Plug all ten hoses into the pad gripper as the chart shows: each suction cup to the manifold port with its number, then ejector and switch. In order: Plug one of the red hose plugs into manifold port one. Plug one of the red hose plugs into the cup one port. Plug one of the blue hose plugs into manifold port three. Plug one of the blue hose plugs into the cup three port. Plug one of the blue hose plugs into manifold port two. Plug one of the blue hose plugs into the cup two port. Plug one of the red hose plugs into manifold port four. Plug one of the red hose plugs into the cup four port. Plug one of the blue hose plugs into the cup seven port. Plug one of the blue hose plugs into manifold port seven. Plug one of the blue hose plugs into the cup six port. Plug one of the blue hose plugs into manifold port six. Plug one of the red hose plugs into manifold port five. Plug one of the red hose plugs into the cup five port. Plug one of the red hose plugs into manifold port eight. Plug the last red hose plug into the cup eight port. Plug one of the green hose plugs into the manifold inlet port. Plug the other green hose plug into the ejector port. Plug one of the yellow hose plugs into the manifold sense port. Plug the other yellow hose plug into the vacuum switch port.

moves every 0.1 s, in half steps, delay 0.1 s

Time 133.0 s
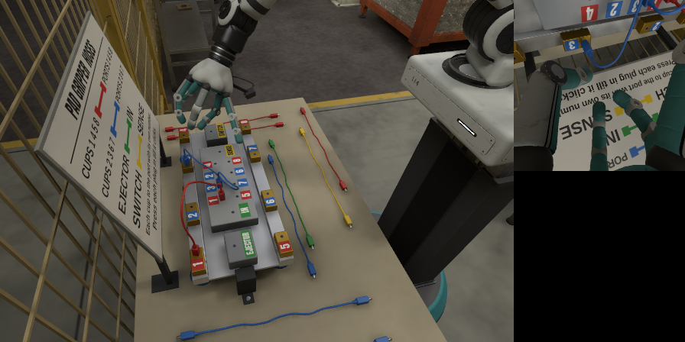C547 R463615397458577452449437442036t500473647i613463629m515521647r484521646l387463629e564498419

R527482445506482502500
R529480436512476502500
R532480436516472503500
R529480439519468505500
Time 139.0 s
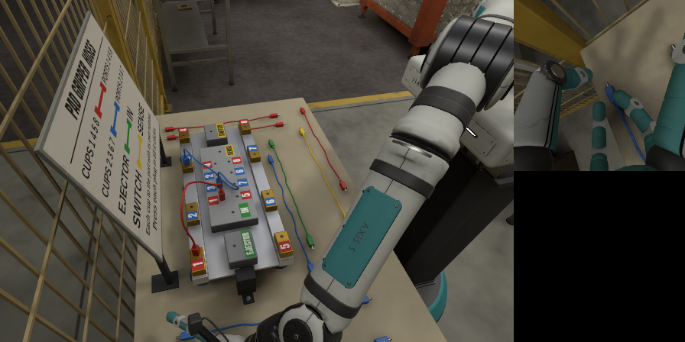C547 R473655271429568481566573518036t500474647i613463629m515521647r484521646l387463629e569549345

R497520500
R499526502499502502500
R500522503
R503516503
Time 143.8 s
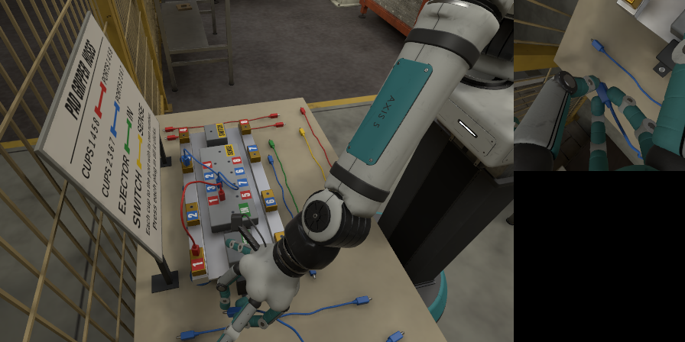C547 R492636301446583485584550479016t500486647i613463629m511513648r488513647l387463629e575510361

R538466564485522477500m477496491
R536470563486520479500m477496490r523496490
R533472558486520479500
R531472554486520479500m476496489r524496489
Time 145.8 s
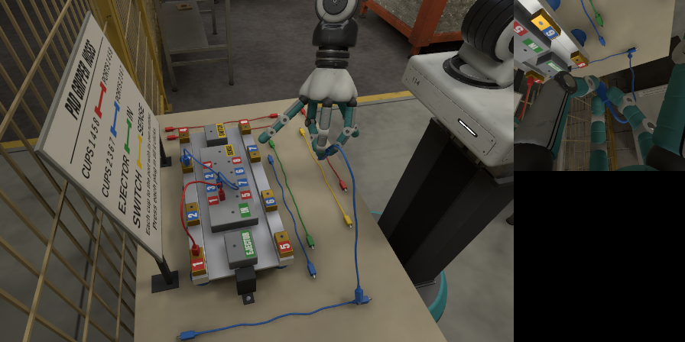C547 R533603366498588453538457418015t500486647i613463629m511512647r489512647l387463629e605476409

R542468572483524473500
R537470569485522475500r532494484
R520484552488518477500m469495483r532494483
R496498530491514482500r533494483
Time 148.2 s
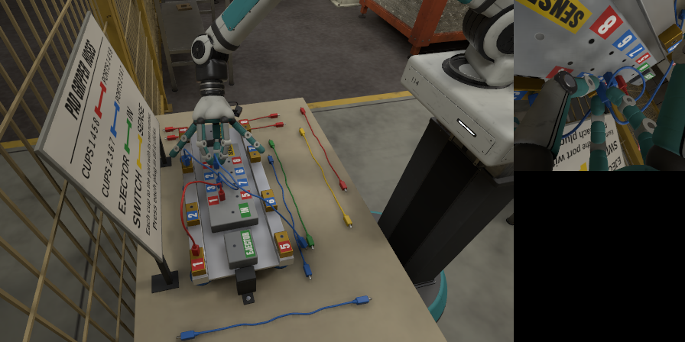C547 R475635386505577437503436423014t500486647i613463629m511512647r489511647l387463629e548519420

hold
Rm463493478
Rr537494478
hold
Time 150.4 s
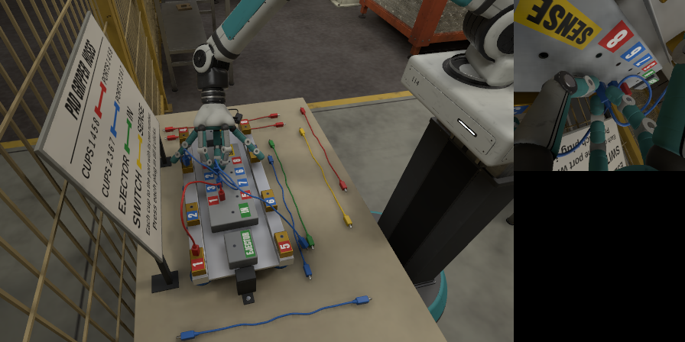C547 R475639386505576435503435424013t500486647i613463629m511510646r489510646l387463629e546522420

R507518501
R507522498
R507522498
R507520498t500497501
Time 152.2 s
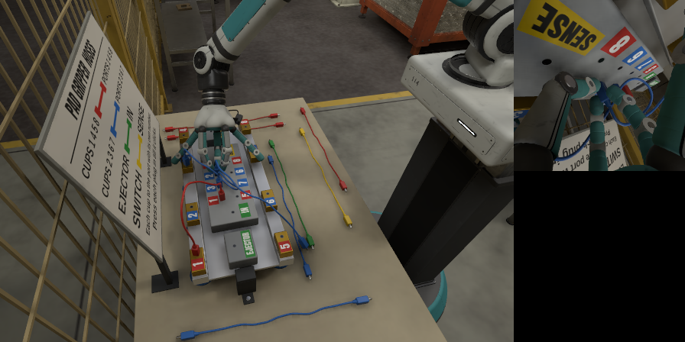C547 R475641386505576436503436424014t500488645i610464631m512511647r487511647l388463630e546522420

Rt500492501i502499499m500505499r501505499
Rt500489501i503499498m501507499r499507499l499500499
Rt500488503m501508500r499507500
Rt500488504m500507500r500506500
Rt500487504m500505500r500505500
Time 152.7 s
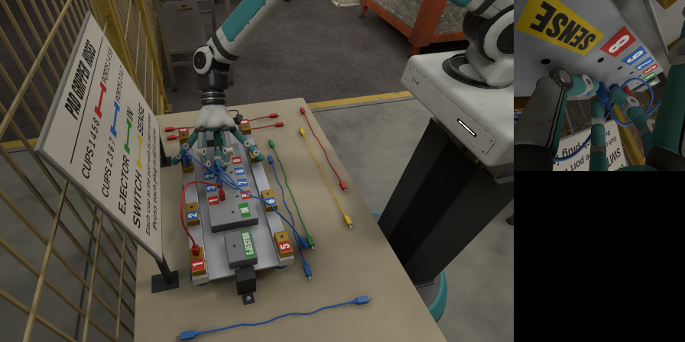C547 R475640386505576436503436424022t500485643i613463629m514516646r486516646l388464630e546522420

Rt500486505
Rt500485505m500500501r501502500
Rt500485506m500499500r501500500
Rt500481506m502501500r499501500
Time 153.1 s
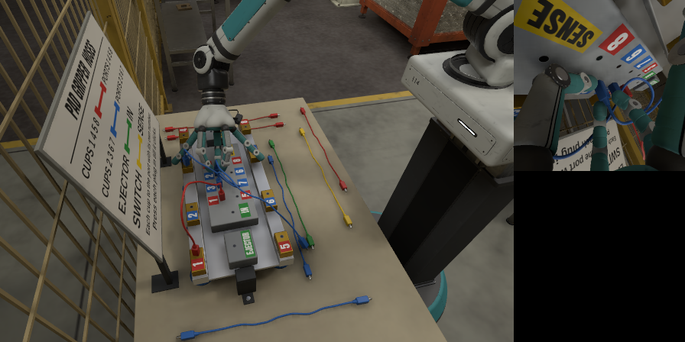C547 R475640386505576436503436424029t500482643i613463629m514520647r486521646l389464631e546522420

R503502503t500479506
R502498504t500478507
R502492504t500478507
R503482505t500479506
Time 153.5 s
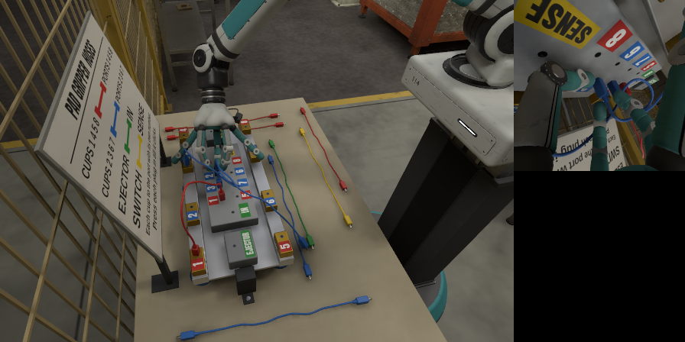C547 R475639386505576436503436424034t500477645i613463629m515521647r485521646l389464631e546522420

R504464508
R501448514t500486504
R502436520t500501501
R501432524t500513497
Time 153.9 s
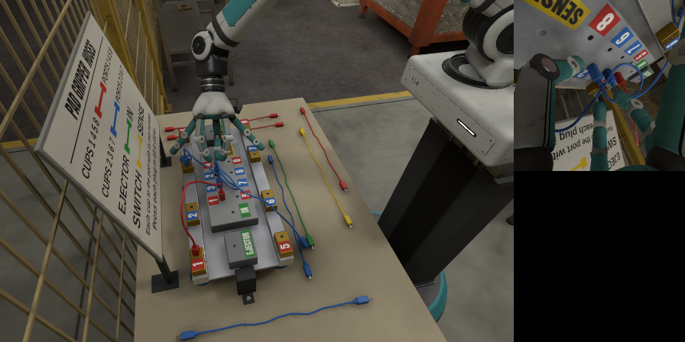C547 R475631388505577436503436424047t500457650i613463629m516521647r485521646l389464631e549517420

R500432528t500515496
R500438526t500511497
R500462516
R501486506
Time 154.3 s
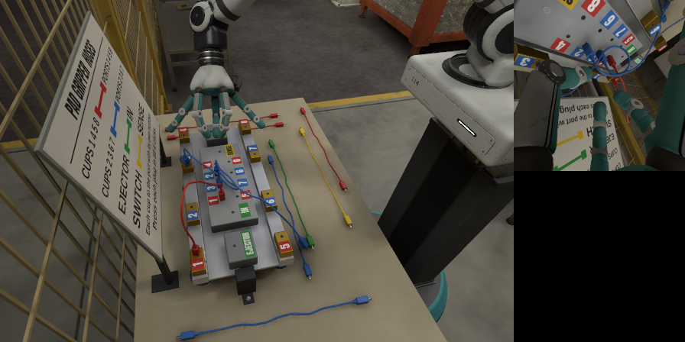C547 R475617393505577436503436423037t500473647i613463629m516521647r485521646l389464631e554510422

hold
hold
R507498498500504497500t500498500m501501500r498501500
R513498493499508494500t500497500m501502500r498502500
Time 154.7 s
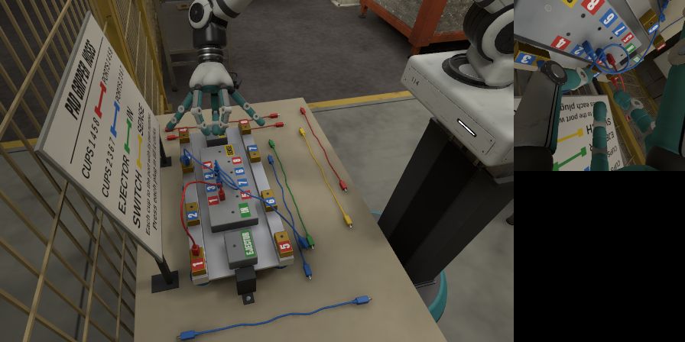C547 R475617393505576436503436424036t500474647i613463629m516522647r485521646l389464631e554510422

R521500486500514490500
R528500481501520486500m501501500
R533500475504526483500
R535500472504530480500
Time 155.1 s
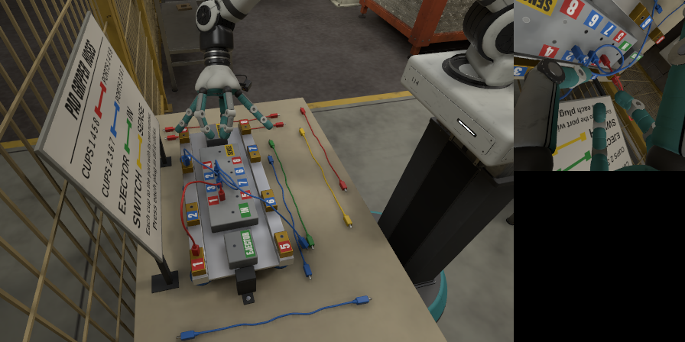C547 R479617390504576436488436424041t500471647i613463629m517523647r483523646l389464631e556507421

R540502470502530478500
R540502473501530480500
R538500472502530481500
R540500470504530480500
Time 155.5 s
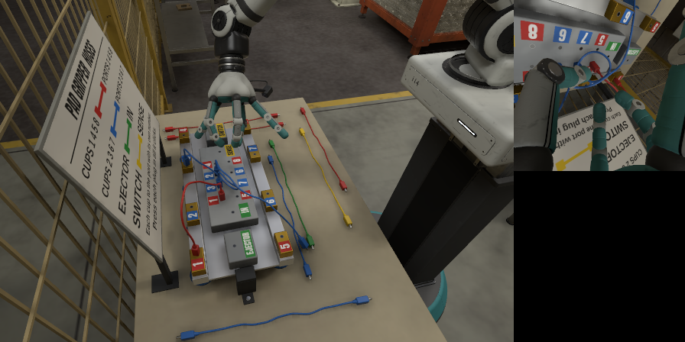C547 R487618384501577436461441429041t500471647i613463629m517523647r483523646l389464631e561501418

R540500470504530480500
R541500472504530480500
R541500472504530480500
R541500472502530481500
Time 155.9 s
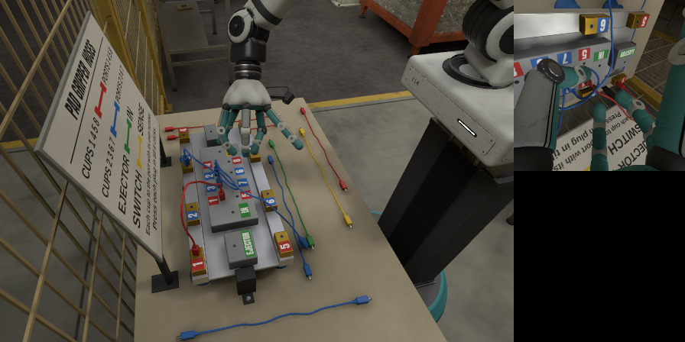C547 R495618377498579439438451439041t500471647i613463629m517523647r483523646l389464631e566496414

R541500469504530483500
R544502468505530481500
R544500468504532480500
R544500468502532481500
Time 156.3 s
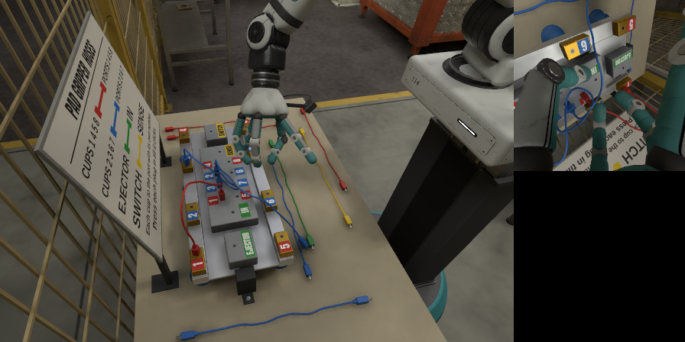C547 R504619370496581442419463454041t500471647i613463629m517523647r483523646l389464631e572491410

R545500467504532483500
R545500467504530483500
R545502467504532483500
R546504468504532483500
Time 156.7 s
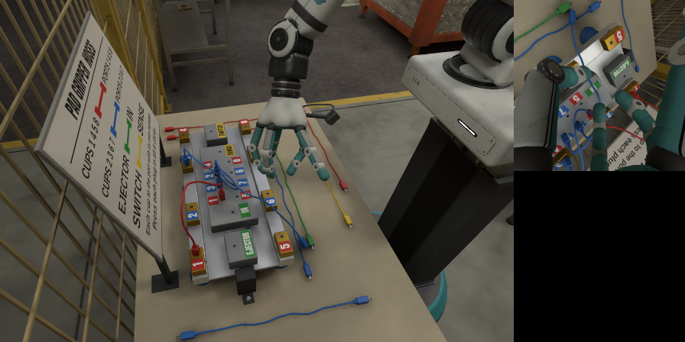C547 R512620363493583445407475474041t500471647i613463629m517523647r483523646l389464631e578487406

R544508468504532483500
R542516470505530484500
R537524473505530484500
R532530477504532483500
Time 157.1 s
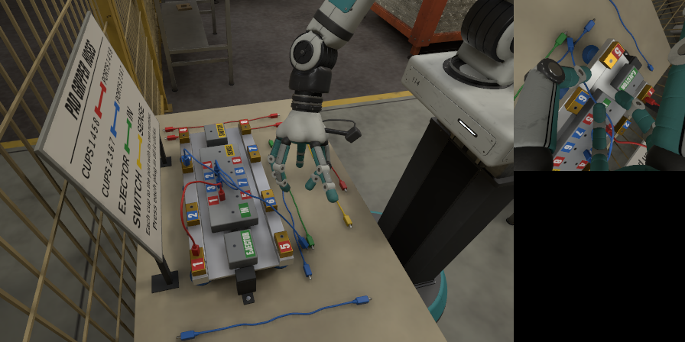C547 R521623355491586450401488496041t500471647i613463629m517523647r483523646l389464631e583485402

R529536480504532483500
R527538483505532484500
R525540485508532484500
R523542485507532485500
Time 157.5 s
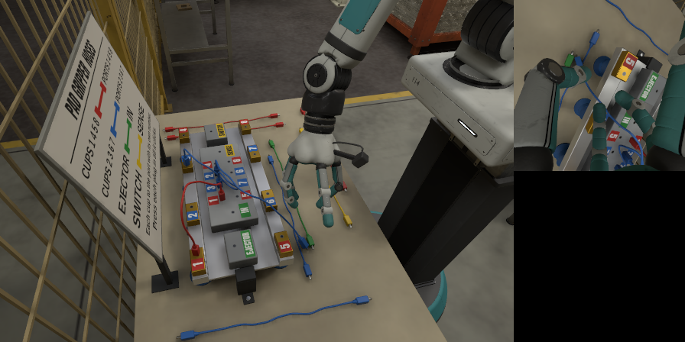C547 R527631351491589456402501521041t500471647i613463629m517523647r483523646l389464631e581487397

R523542485507532485500
R523544485509532486500
R524548483509528489500
R524552483508524491500
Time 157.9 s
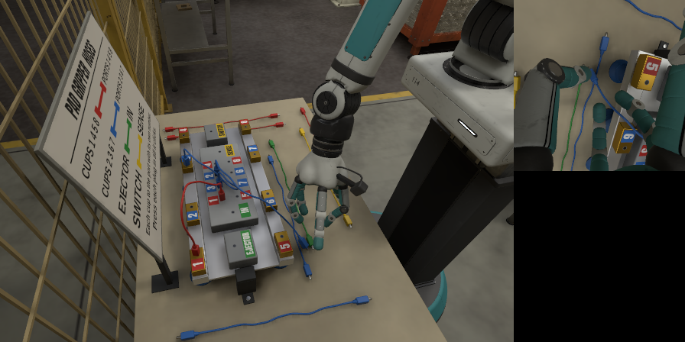C547 R531641347492593463410509543041t500471647i613463629m517523647r483523646l389464631e577491391

R521552486505516491500
R516550490503508493500
R511540496
R506526499501500498500
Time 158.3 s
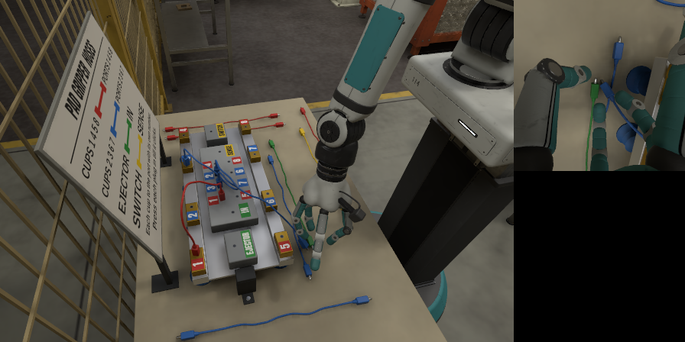C547 R535652344494595468416512553041t500471647i613463629m517523647r483523646l389464631e572497383

R502512501
hold
hold
hold
R498508506
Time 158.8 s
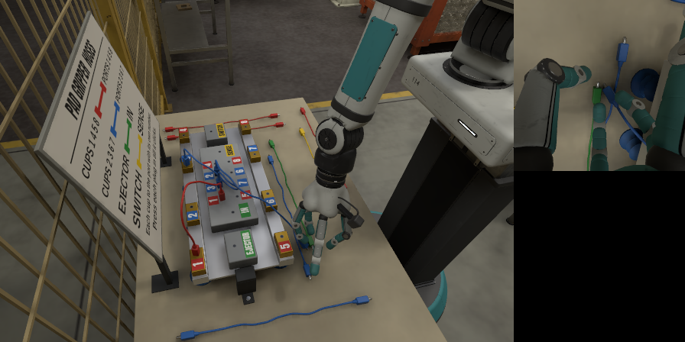C547 R535655344494595468416513552041t500471647i613463629m517523647r483523646l389464631e570500381

R494518508500500503500
R491522508
R491520505
R493512505
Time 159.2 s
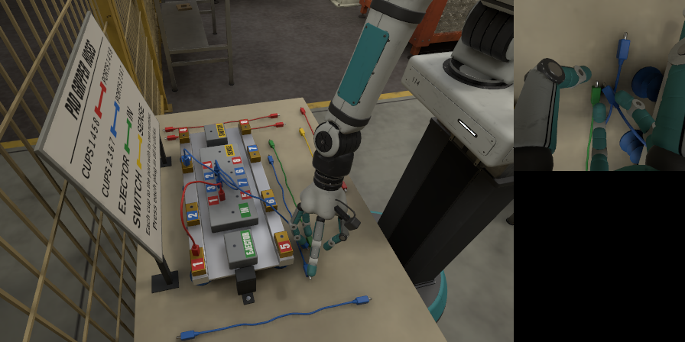C547 R534658345494595469416512552041t500471647i613463629m517523647r483523646l389464631e567503381

R496510505t500502500m499498500r500499500
R496508505t500506500m497496500r502497501
R495506503
R492504504495500503500t500506500m497496500r500499502
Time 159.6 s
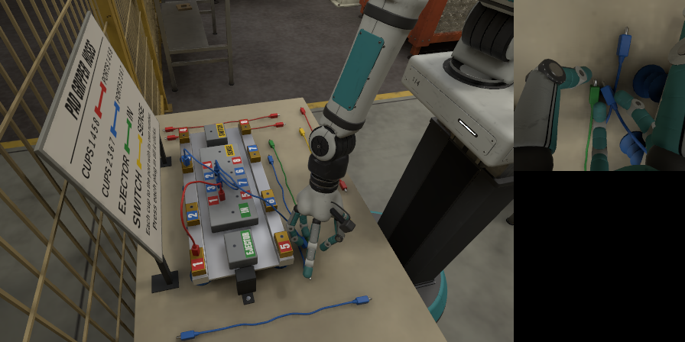C547 R533660345495595470416512552037t500473647i613463629m516522647r486520645l388459629e566504380

R493504505t500506500m496496500r501499502
Rt500506500m499500500r501499502
R497502503t500506500r501500502
Rt500506500r501499502
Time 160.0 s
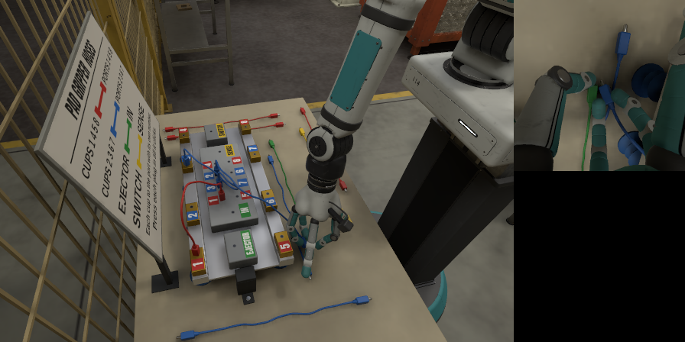C547 R532661346495595470415511552024t500481647i613463629m515518647r489515645l387459627e565505381

Rt500506500r501499502
Rt500506500r501499502
Rt500506500m498500499r501499502
Rt500506500r501499502
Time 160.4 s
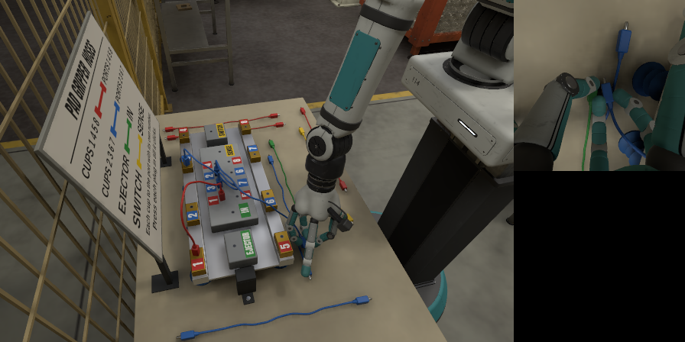C547 R532661346495595470415512552018t500488647i613463629m516520648r491511645l385461627e565505381

Rt500506499r502499501
Rr502499501
Rr502498501
Rt500501500r502498501
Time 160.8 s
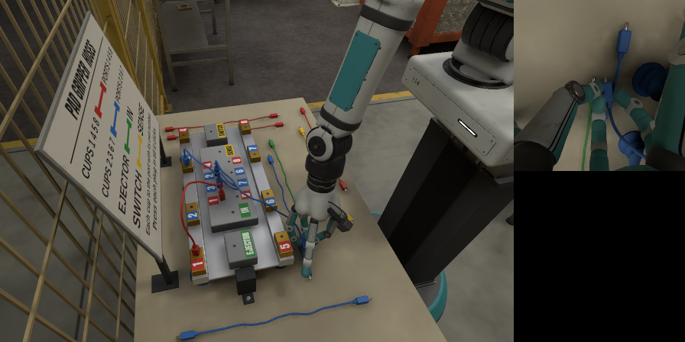C547 R532661346495595470415512552011t500495647i613463629m516520647r493508645l385461626e565505381

Rt500494500m491489499r498504501l500501501
Rt500491500m490488499r496507501
Rm489488498r496508501l501502501
Rm490489496r497509502l503503504
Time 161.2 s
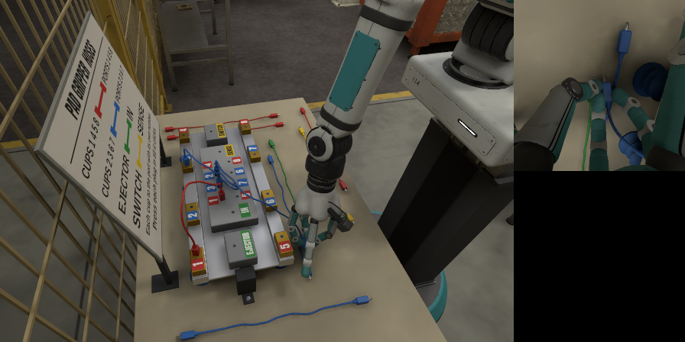C547 R532661346495595470416512552011t500490647i613463629m514517649r493506645l383461625e565505381

Rm492493496r498509503l505503506
Rm492493495r499509503
R499496502m491494495r499509504l508504508
R499494502m491494494r500510504l509504509
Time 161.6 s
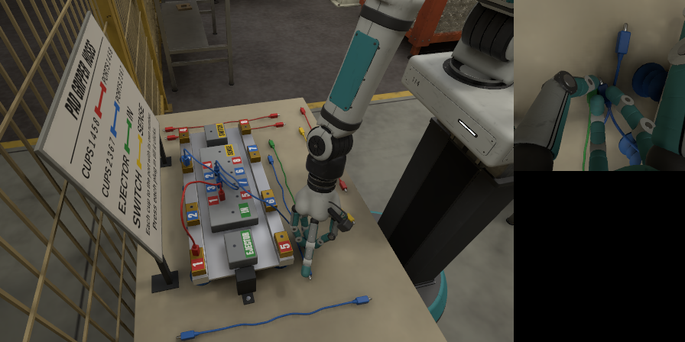C547 R532661346495595470416512552013t500485647i613463629m510512649r490509644l382462624e565505381

R497488500l509504509
R497476500m491494493r502509503l509503508
R497464500m492496495l507502505
R499450502m497500498r503501501l499499499
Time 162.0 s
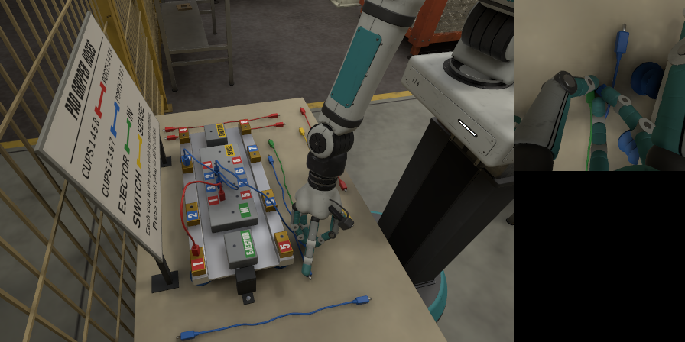C547 R532659346494595469416512552013t500485647i613463629m504507644r489518649l390465632e566503382

R502448501m504504503r501495499l495498496
R502466501m506505504r501493498
Rm506505504l498499498
Rm504503502r500496498
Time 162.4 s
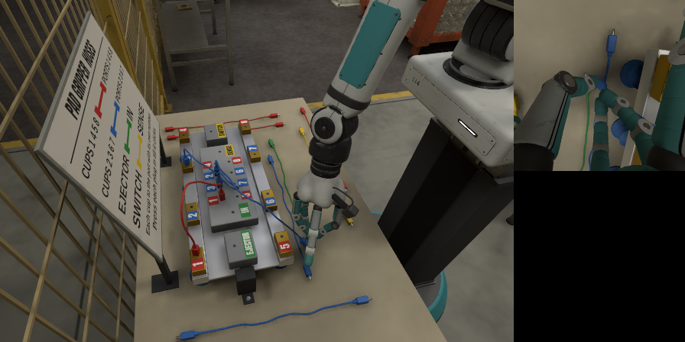C547 R532650346493595468415511552012t500485647i613463629m505509645r491516648l388464630e572497385

Rr500498499
Rt500499500m502502501r499500500
R503496503501496498500t500495499m503504500r497503500
R503494503503490500500t500492500m505507500r496506500
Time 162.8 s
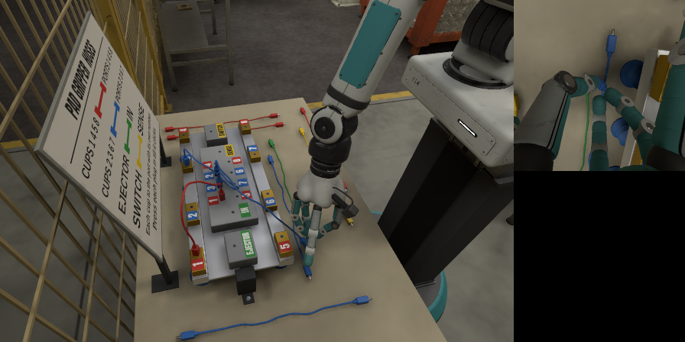C547 R532650346494595468415512552013t500485647i613463629m508512647r491512647l388464630e572497385

R503492503503482500500t500490500m506509500r494509500
R504490501506474499500t500490500m507509500r494509500
R506490502508468499500
R507492501511466499500
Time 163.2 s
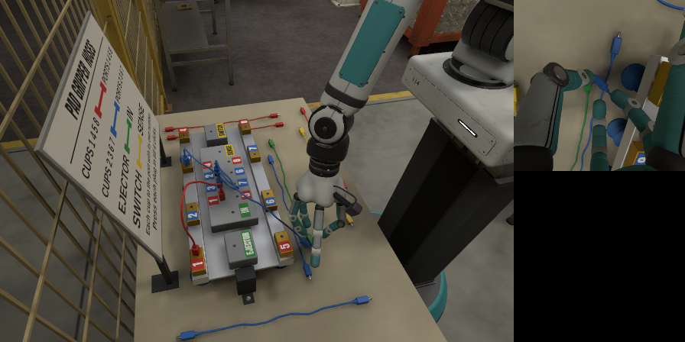C547 R532649346498596471410511541033t500475647i613463629m514520646r486520646l388464629e572496385

R506498502513466500500
R506502502514466501500m500501500
R509504502517466501500
R507506501519466502500
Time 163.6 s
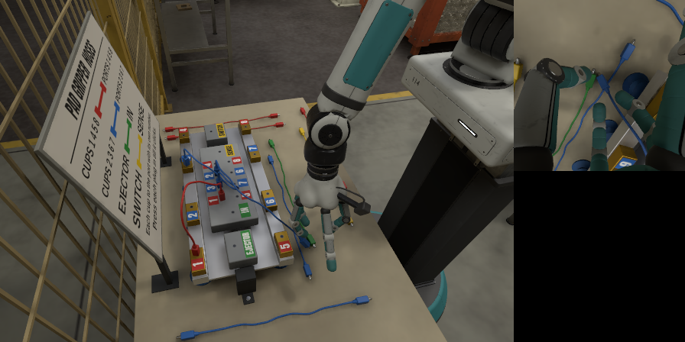C547 R534648346504598480402508518041t500471646i613463629m517523646r483523646l388464629e572497383

R507510501519468502500
R507512501517470504500
R506518502514474501500
R504524501512482502500
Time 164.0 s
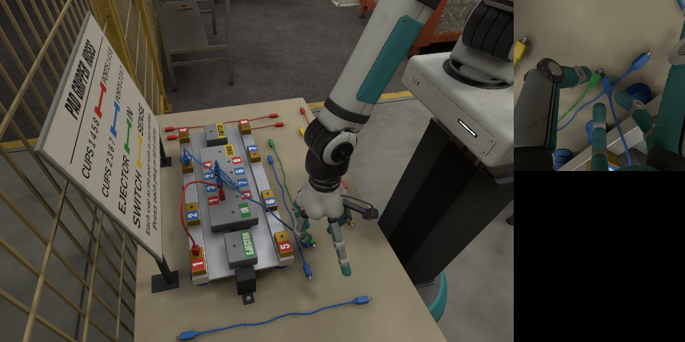C547 R535651346506600495400506495041t500471646i613463629m517524646r483523646l388464629e573499378

R503526503506490502500
R503522503502496501500
R503512503500498500500
hold
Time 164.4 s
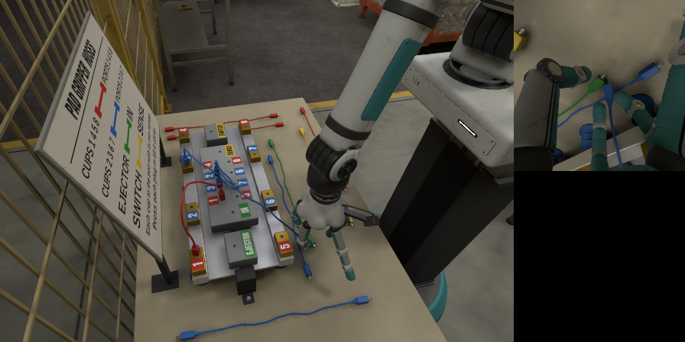C547 R535656346506600501401506486041t500471646i613463629m517524646r483523646l388464629e571503374

hold
hold
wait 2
R501498506
hold
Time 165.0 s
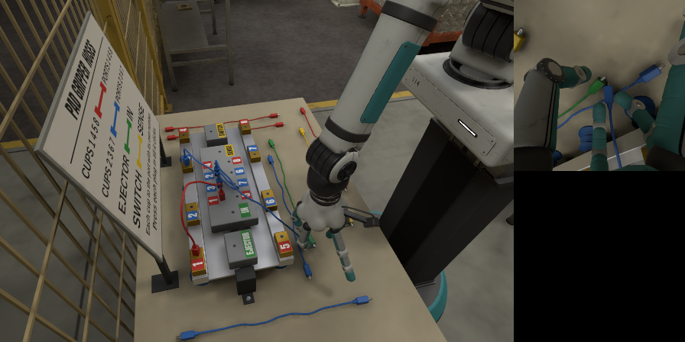C547 R536656346506600501401506486041t500471646i613463629m517524646r483523646l388464629e571504374

R500498503
hold
hold
R503510503502500501500t500498500m501501500r499502500
R503520503t500497500m502502500r498503500
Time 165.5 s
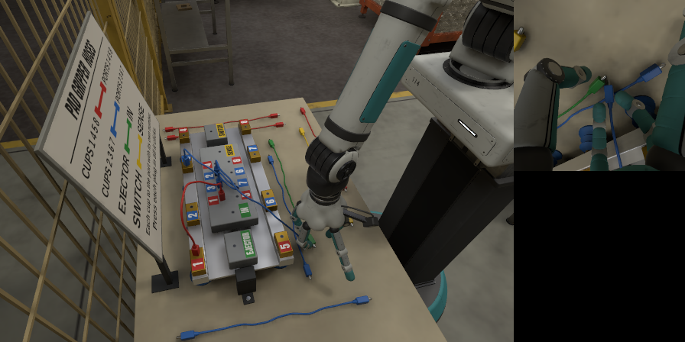C547 R535657346506600501401506486041t500471646i613463629m517524646r483523646l388464629e570504374

R503526503r498502500
R502524501
R502516501
R502508501t500502500m499499500r501499500
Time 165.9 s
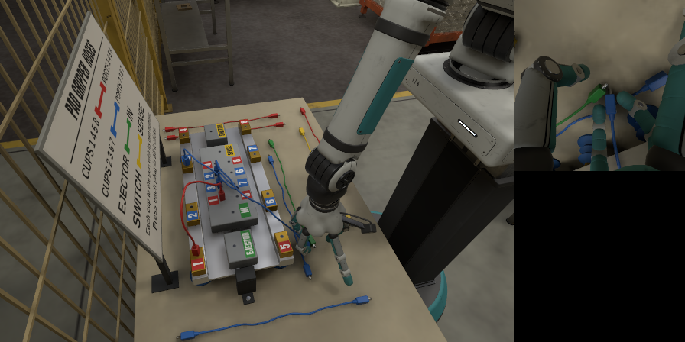C547 R536662347505600501401506486047t500468646i613463629m519525646r481525646l388464629e568507372

R499502502t500505500m497496500r503496500
R496500502t500508500m495493500r505493500
R496498502t500510500m494491500r506491500
R496498502t500504500m498498500r502498500
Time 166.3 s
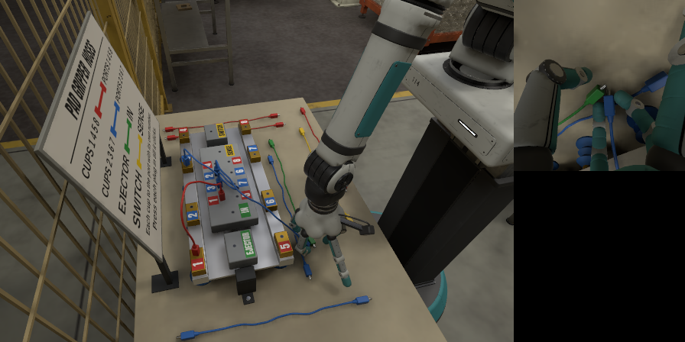C547 R535663346505600501401505486036t500474647i613463629m515521647r484521647l388464629e567508371

R496498502t500504498i499500501m498497498r502497498l501500501
R496498502t500506496i496501503m496496496r504496496l506502505
Rt500510494i493502506m493492495r507492495
Ri494502505l506502505
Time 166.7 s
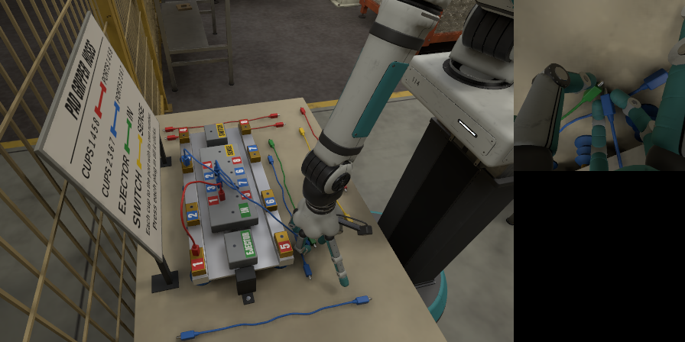C547 R534663346505600501401505486024t500482644i610464632m513516645r487516645l390465632e567509372

Rt500505498i494502505l506502505
Ri494502505m494497498r506496498l506502505
Rt500502500i494502505r506497498l506502504
Ri494502504r506496497l506502504
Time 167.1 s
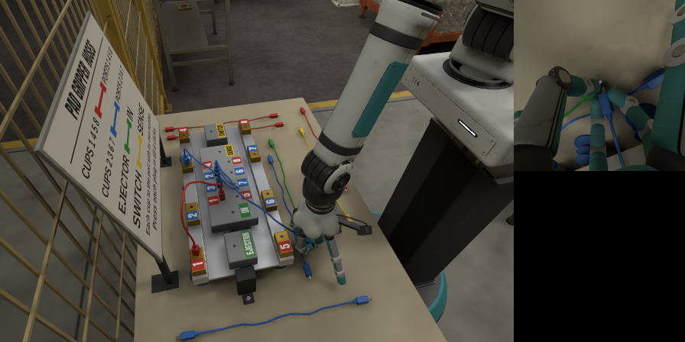C547 R534663346505600501401505486016t500488641i603466637m513512644r487512644l397467638e567509372

R500494503t500503499i497501502m493497497r507496497l507502504
R500488503l507502504
Rt500503499i497501502m492497497l507502504
Rl506502503
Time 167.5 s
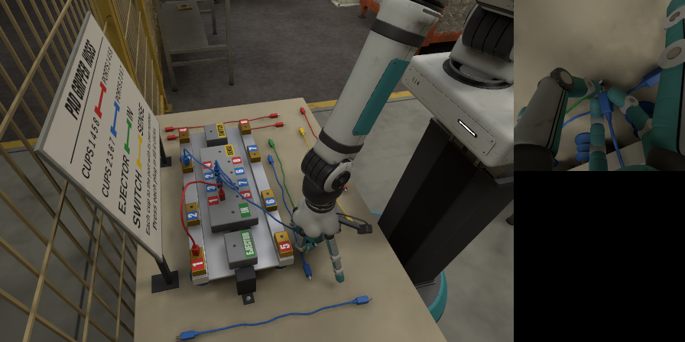C547 R534662346505600501401505486014t500489641i599468640m513511644r488511644l405469642e567508372

R502498501m492496497r507497497
Rm491496497r508497497l503501501
Rt500502499m491496496
Rr509496496
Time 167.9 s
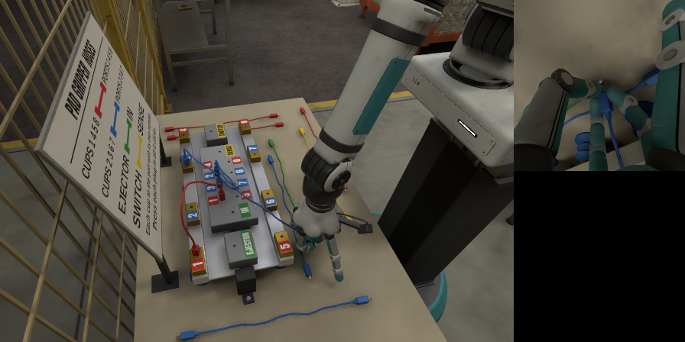C547 R534662346505600501401505486012t500490641i596469642m513510644r488511644l410471645e568508372

Rm491497496
Rt500501500
Rm490497496r509497496
R503492503
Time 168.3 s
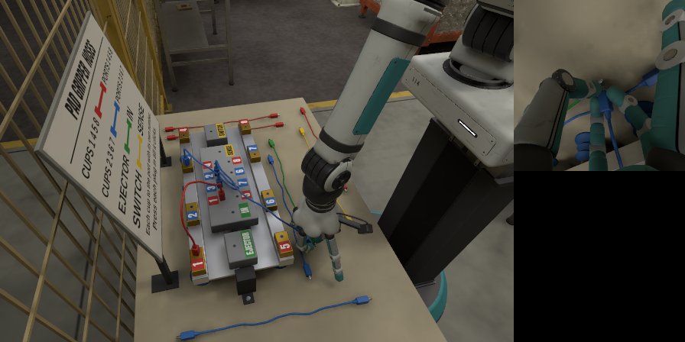C547 R534662346505600501401505486012t500491641i596469642m513510644r488511644l411471645e568508372

R503484503
R504468501r510497496
R506448499r510498496
R509434502500498500500m489498495
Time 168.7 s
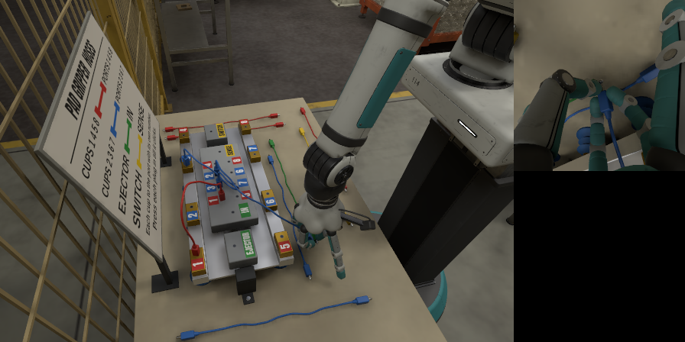C547 R534657346505600501401505486012t500490641i596469642m512510645r488511644l411471645e569505373

R508426506
R507422513500498500500m493497496r507496496
R508422519500498500500
R508424525t500501499m493498497r507496497
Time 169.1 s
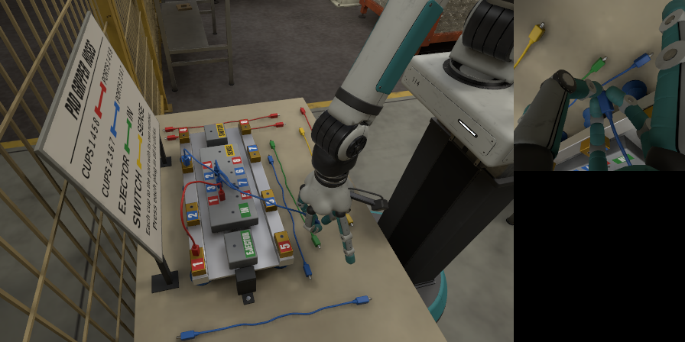C547 R536641347505600501401505484010t500491641i596469642m512509644r488510644l411471645e578495379

R507426529500498500500r507497497
R508432535
R512444543
R514460555501498498500
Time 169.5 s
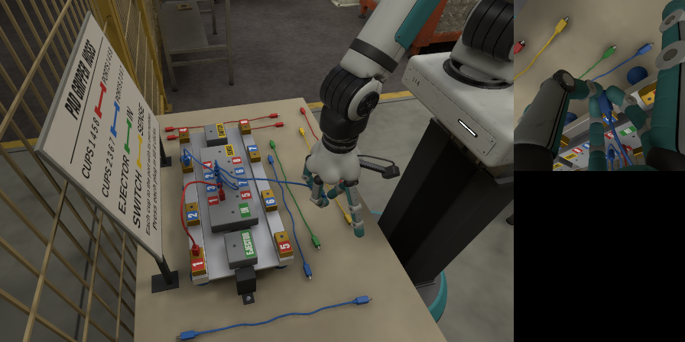C547 R537627354504600501402504483009t500492640i596469642m513508643r488509644l411471645e587486388

R514478568
R515490577500498500500
R517494578500498500500
R518496579
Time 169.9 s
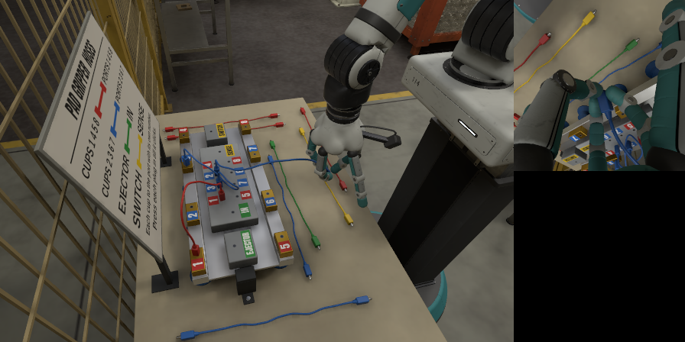C547 R541622368505600501402505482009t500492640i596469642m513508643r488509644l411471645e594481396

R518498579500498500500
R517502578
R515510574
R512524564503498500500
